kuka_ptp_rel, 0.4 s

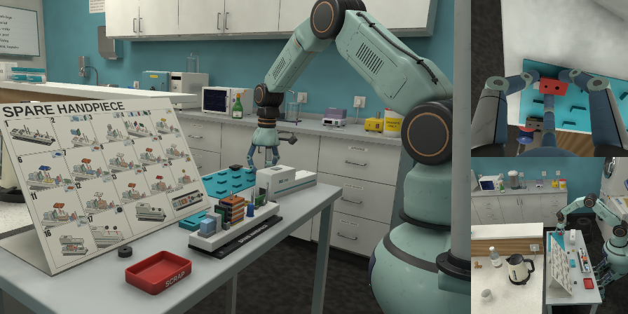R joints 26 39 85 5 48 -102, 497 -253 17, 0 0 -100, 30 96 0, 35, tips 0 -26 146, 21 12 146, -24 13 146. Torso joints 278. Base. Camera -75 800 327, 53 -82 -22, -83 -55 4

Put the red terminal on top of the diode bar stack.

PTP_REL {A1 -0.03, A2 -0.35, A3 0.09, A4 -0.04, A5 0.25, A6 0.07}
GRIP(19.8)
SET_middle({middle_x 1.9, middle_y -0.5, middle_z -0.5})
